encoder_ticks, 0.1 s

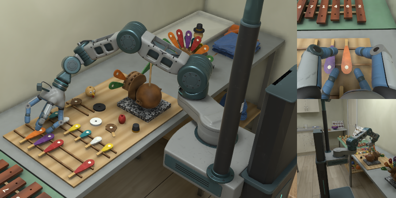R joints 20 -42 62 68 -43 24 94, 638 341 53, 0 67 -74, 71 -52 -47, 67, tips 0 -43 157, 43 0 157, 0 43 157, -43 0 157. Torso joints 585. Base. Camera -515 1151 1114, 51 -66 -56, -76 -64 6
2276,1572,2748,2824,1557,2326,3121,67,0,-43,157,43,0,157,0,43,157,-43,0,157,585,0,0,2048

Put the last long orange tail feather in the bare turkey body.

2273,1575,2764,2823,1562,2315,3109,60,0,-38,157,38,0,157,0,39,157,-38,0,157,585,0,0,2048
